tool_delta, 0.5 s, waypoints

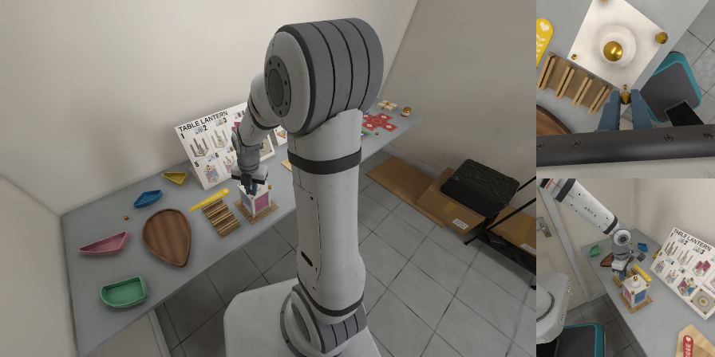R -60 567 467, 0 100 0, 97 0 -24, 13. Base. Head -14 47. Camera 736, 0 73 68, 100 0 0

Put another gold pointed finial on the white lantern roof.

R500500528500500501496
